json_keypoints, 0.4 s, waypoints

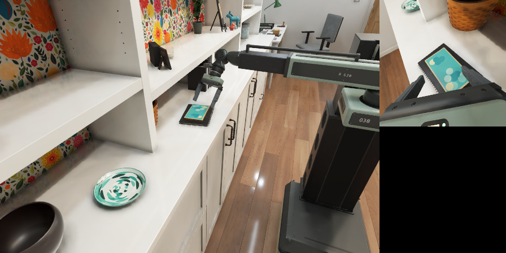R 120 -770 72, 57 -20 -80, -33 -94 0, 110. Camera 1161 -380 617, -77 -35 -53, -40 92 -3
{"arm": {"points": [51.6, -746.3, 167.5, 141.8, -709.1, 72.0, 98.5, -831.7, 71.9]}}

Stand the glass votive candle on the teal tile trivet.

{"arm": {"points": [-7.9, -709.2, 176.7, 92.9, -705.6, 84.7, 12.7, -807.9, 84.6]}}
